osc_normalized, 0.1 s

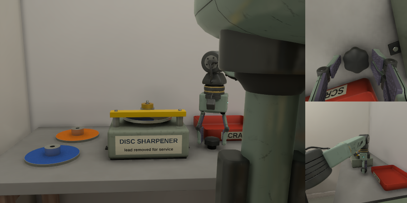R 705 40 33, 0 0 -100, 34 94 0, 62. Camera -129 240 304, 98 -1 -18, -1 -100 0

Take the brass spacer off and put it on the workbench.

[0.001, -0.001, 0.032, 0.000, 0.000, 0.000, -0.03]
